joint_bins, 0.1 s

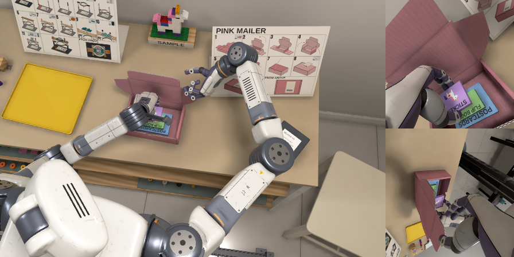R joints 74 34 -72 64 122 -92 159, 604 -111 261, 15 92 -37, -76 -14 -64, 40, tips 15 19 124, 23 74 125, 6 74 125, -10 40 66, -22 39 59. L joints 30 9 -49 103 -1 -92 51, 529 7 110, 2 1 -100, -100 -3 -2, 49, tips 14 -11 124, 24 -76 126, 7 -76 125, -10 -42 56, -22 -42 51. Torso joints 753. Base. Camera 48 -254 1330, 34 8 -94, 23 -97 0

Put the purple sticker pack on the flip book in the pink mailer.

128 128 128 128 128 128 128 107 128 128 128 128 128 128 128 128 128 128 128 128 128 128 128 126 128 127 126 127 131 129 92 128 128 128 128 128 128 128 128 128 128 128 128 128 128 128 128 128 128 128
